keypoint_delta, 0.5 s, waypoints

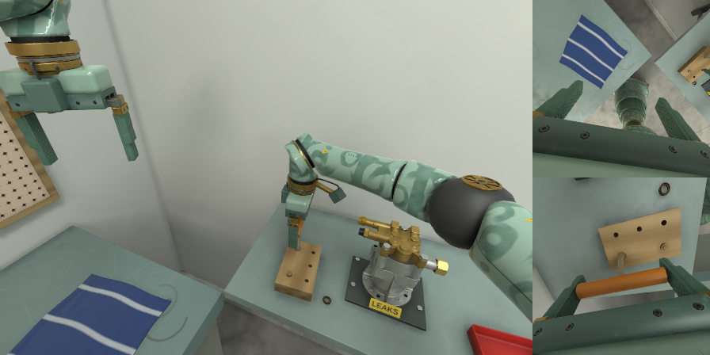R 84 449 471, 1 100 0, -34 1 -94, 110. L -269 174 340, 0 100 0, 99 0 11, 110. Base. Camera 1413, 0 54 84, 100 0 0

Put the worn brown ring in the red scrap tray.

R502458495 L500500500
